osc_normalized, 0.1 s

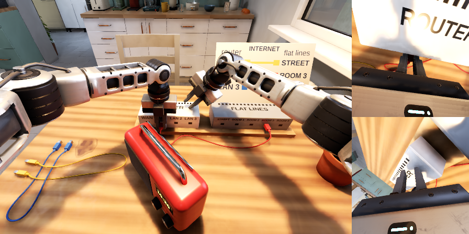R 635 1 859, 20 52 -83, -56 -63 -53, 21. L 554 100 810, -2 0 -100, 5 -100 -1, 14. Base. Camera 122 7 1224, 76 7 -65, 9 -100 0

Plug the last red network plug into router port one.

[0.000, 0.000, 0.000, 0.000, 0.000, 0.000, 0.60, 0.014, 0.000, 0.000, 0.000, 0.000, 0.000, 1.00, 0.000, 0.000, 0.000]
